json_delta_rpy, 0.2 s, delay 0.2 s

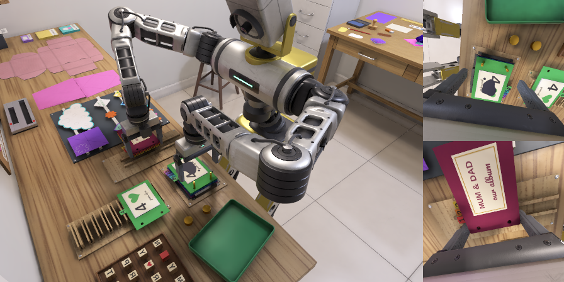R 359 -197 33, 0 0 -100, -100 6 0, 100. L 303 29 81, 0 1 -100, 100 -6 0, 110. Base. Camera 625 476 697, -47 -56 -68, -77 64 0

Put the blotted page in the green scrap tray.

{"right": {"grip": 0.73}, "left": {"position": {"x": -0.3, "y": -0.5, "z": -2.3}}}
